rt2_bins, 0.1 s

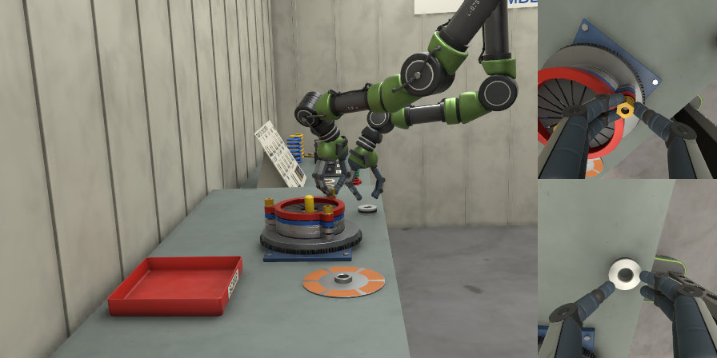R 420 -294 61, -8 -2 -100, -96 -25 9, 33, tips 0 -26 145, 12 25 147, -12 25 147. L 522 -91 126, 7 5 -100, -86 -51 -9, 10, tips 0 14 144, 12 -13 145, -12 -13 145. Base. Camera 461 1613 519, 13 -97 -20, -99 -12 -6

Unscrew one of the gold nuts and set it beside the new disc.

0 128 128 128 128 128 128 186 128 128 128 128 128 128 128 128 128 128 128 128 128 128 173 254 128 128 128 128 128 128 128 128 128 128 128 128
